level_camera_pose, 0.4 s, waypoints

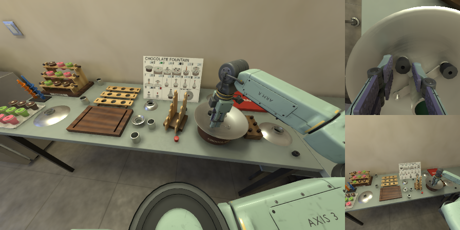R 202 416 372, 0 100 0, -5 0 100, 31. Base. Camera 549, 0 71 70, 100 0 0
R550604343500600500495500600031 B500500500

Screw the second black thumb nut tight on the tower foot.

R550605343500600500417500555031
